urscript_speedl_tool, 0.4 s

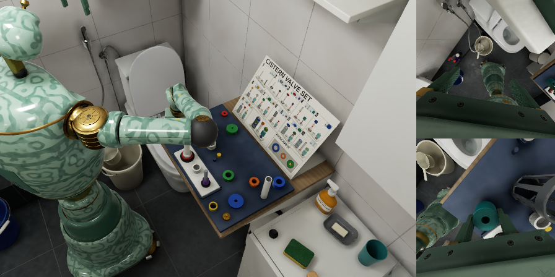R -102 1053 853, 0 100 0, 100 0 -1, 50. L -528 723 1227, 0 100 0, 87 0 -50, 110. Base. Camera 1115, 1 79 61, 100 -1 0

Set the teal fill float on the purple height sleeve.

speedl(in_tool([-0.034, 0.016, -0.191, 0.00, 0.01, 0.54]), a=5) # right
rq_move(146) # right
speedl(in_tool([0.000, 0.000, 0.000, 0.00, 0.00, 0.00]), a=5) # left
rq_move(0) # left
set_base([0.000, 0.000, 0.000])
